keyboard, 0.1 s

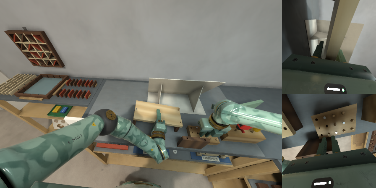R 329 524 217, 1 100 0, 100 -1 -9, 17. L 98 518 340, 8 0 100, 16 -99 -1, 36. Base. Head 5 46. Camera 627, 0 72 70, 100 0 0

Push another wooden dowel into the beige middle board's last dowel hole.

R> f3
